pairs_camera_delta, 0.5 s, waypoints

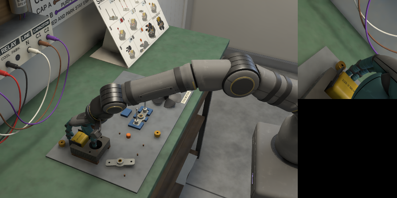R -198 121 956, -3 77 63, -91 -28 30, 72, tips 13 -2 104, 18 82 105, 4 82 105. Base. Camera 1608, 3 -77 -63

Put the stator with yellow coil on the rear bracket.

position x=+0 y=+8 z=+7 grip=-2 thumb thumb_x=+0 thumb_y=+2 thumb_z=+0 index index_x=+0 index_y=-3 index_z=+0 middle middle_x=+0 middle_y=-3 middle_z=+0 | base forward=+0 left=+0 turn_left=+0.0
